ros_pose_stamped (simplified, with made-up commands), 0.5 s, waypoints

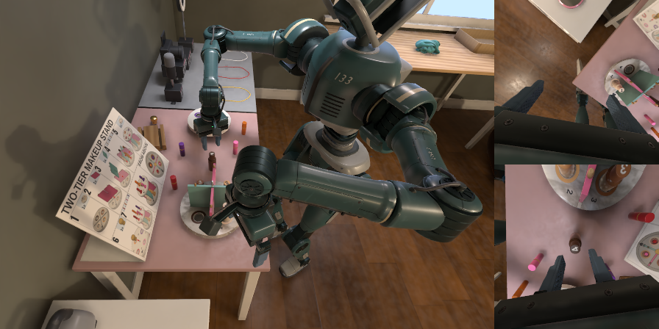R 410 -169 143, 1 -1 -100, 100 7 1, 42. L 513 288 324, 0 0 -100, 0 -100 0, 110. Base. Camera 664 507 836, -35 -57 -74, -89 45 8
right_pose: {position: {x: 0.4101, y: -0.1694, z: 0.1432}, orientation: {x: 0.681, y: 0.733, z: 0.000, w: 0.005}}
right_gripper: {position: 0.0419}
left_pose: {position: {x: 0.5133, y: 0.2884, z: 0.3239}, orientation: {x: 1.000, y: 0.000, z: 0.001, w: 0.000}}
left_gripper: {position: 0.1100}
base: {forward: 0.0000, left: 0.0000, turn_left: 0.000}

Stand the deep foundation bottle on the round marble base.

right_pose: {position: {x: 0.4059, y: -0.1720, z: 0.0859}, orientation: {x: 0.680, y: 0.733, z: -0.003, w: 0.003}}
left_pose: {position: {x: 0.5137, y: 0.2886, z: 0.3237}, orientation: {x: 1.000, y: 0.000, z: 0.001, w: 0.000}}
base: {forward: 0.0000, left: -0.0001, turn_left: 0.000}
